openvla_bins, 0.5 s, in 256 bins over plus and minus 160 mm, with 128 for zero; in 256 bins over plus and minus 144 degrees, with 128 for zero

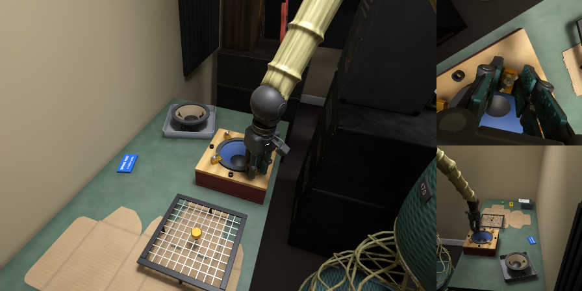R 114 66 740, -3 74 67, -91 27 -33, 28. Camera 644, 2 -76 -65

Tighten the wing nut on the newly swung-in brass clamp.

128 123 124 126 139 137 64
